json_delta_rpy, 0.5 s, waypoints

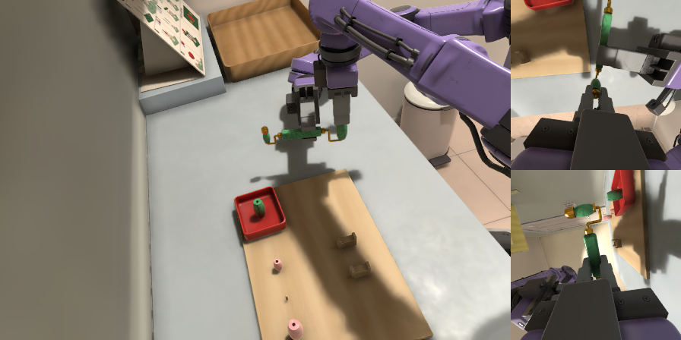R 540 52 109, -8 100 -2, 0 -2 -100, 19. L 476 50 146, 0 -1 -100, 6 -100 1, 14. Base. Camera 476 623 604, 23 -67 -71, -97 -15 -18

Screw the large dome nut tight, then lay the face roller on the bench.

{"right": {"position": {"x": -0.3, "y": 0.2, "z": 0.4}, "grip": 0.00}, "left": {"position": {"x": 0.1, "y": -0.3, "z": 0.7}, "rotation": {"roll": 0.0, "pitch": 0.0, "yaw": 41.1}, "grip": 0.28}, "base": {"forward": 0.2, "left": 0.0, "turn_left": 0.0}}
